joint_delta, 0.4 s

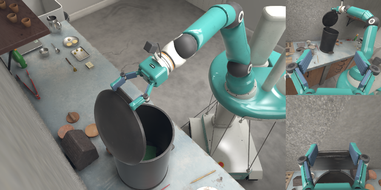R joints 38 3 74 -56 16 -139, 461 -704 605, 63 -75 -20, -77 -64 0, 74. L joints 9 -7 115 67 85 84, 357 102 546, 10 -99 -7, -96 -12 24, 96. Torso joints 593. Camera 837 -645 1094, -61 -1 -79, 0 100 -1

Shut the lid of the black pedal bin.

R490424630378499629521 L501500500500501500500
